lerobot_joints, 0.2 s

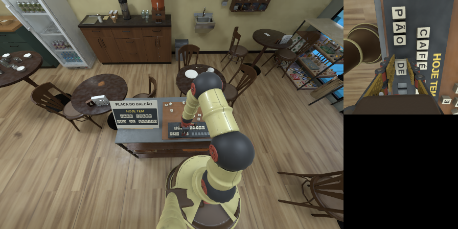R joints -9 23 50 99 2 7 -82, 439 70 73, 0 0 -100, 100 -1 0, 30. Torso joints 455. Base. Head -2 59. Camera 46 191 1070, 51 -1 -86, -3 -100 0
{"j1.pos": -9.4, "j2.pos": 23.0, "j3.pos": 50.1, "j4.pos": 99.2, "j5.pos": 2.3, "j6.pos": 7.3, "j7.pos": -82.4, "grip.pos": 22, "t1.pos": 454.7, "forward.pos": 0.0, "left.pos": 0.0, "turn_left.pos": 0.0, "pan.pos": -1.5, "tilt.pos": 59.2}

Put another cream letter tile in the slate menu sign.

{"j1.pos": -9.4, "j2.pos": 24.4, "j3.pos": 50.4, "j4.pos": 98.2, "j5.pos": 2.4, "j6.pos": 6.8, "j7.pos": -82.6, "grip.pos": 20, "t1.pos": 454.7, "forward.pos": 0.0, "left.pos": -0.2, "turn_left.pos": 0.0, "pan.pos": -1.6, "tilt.pos": 59.2}
